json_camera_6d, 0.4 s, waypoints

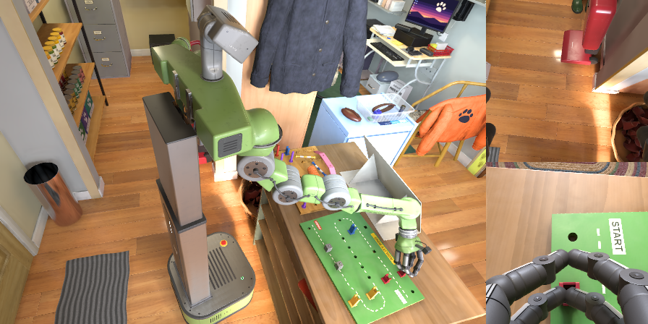R 638 417 1091, 15 97 19, -94 20 -29, 0, tips 18 -5 147, 18 8 147, -18 4 144, -18 -8 147. L -339 -455 1542, -21 28 94, 95 -18 26, 126, tips 18 74 147, 18 -74 147, -18 -74 147, -18 74 147. Base. Camera 1093, 6 -71 -70
{"right": {"position": [0.638, 0.417, 1.091], "rotation": [0.316, 0.136, -0.939, -0.937, 0.196, -0.287], "gripper": 0.000, "thumb": [0.018, -0.005, 0.147], "index": [0.018, 0.008, 0.147], "middle": [-0.018, 0.004, 0.144], "ring": [-0.018, -0.008, 0.147]}, "left": {"position": [-0.339, -0.455, 1.542], "rotation": [-0.244, -0.943, 0.227, 0.947, -0.181, 0.265], "gripper": 0.126, "thumb": [0.018, 0.074, 0.147], "index": [0.018, -0.074, 0.147], "middle": [-0.018, -0.074, 0.147], "ring": [-0.018, 0.074, 0.147]}, "base": [0.000, 0.000, 0.000]}

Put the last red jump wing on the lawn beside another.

{"right": {"position": [0.637, 0.413, 1.085], "rotation": [0.315, 0.147, -0.938, -0.938, 0.197, -0.284], "gripper": 0.000, "thumb": [0.018, 0.000, 0.145], "index": [0.018, 0.003, 0.145], "middle": [-0.018, 0.003, 0.145], "ring": [-0.018, -0.002, 0.144]}, "left": {"position": [-0.335, -0.455, 1.540], "rotation": [-0.233, -0.944, 0.234, 0.951, -0.170, 0.259], "gripper": 0.126, "thumb": [0.018, 0.074, 0.147], "index": [0.018, -0.074, 0.147], "middle": [-0.018, -0.074, 0.147], "ring": [-0.018, 0.074, 0.147]}, "base": [0.000, 0.000, 0.000]}
